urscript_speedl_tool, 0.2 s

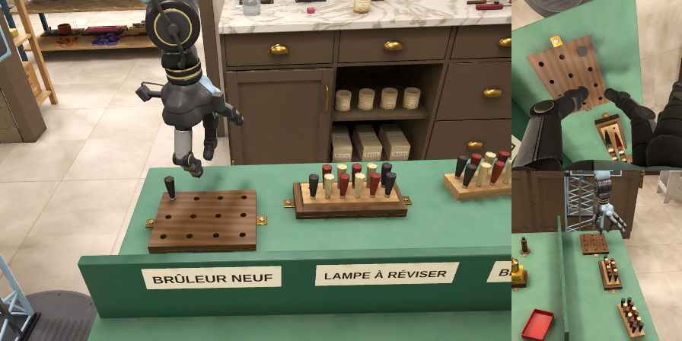R -122 455 673, 4 100 8, 35 -9 93, 27, tips 0 -27 176, 30 125 157, 0 24 178, -30 124 157. Base. Camera 574, -2 59 81, 100 4 0

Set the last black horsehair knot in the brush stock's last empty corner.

speedl(in_tool([0.186, -0.076, 0.023, 0.00, -0.03, 0.20]), a=5)
rq_move(209)
set_thumb([0.000, 0.000, 0.000])
set_index([0.000, 0.000, 0.000])
set_middle([0.000, 0.000, 0.000])
set_ring([0.000, 0.000, 0.000])
set_base([0.000, 0.000, 0.00])
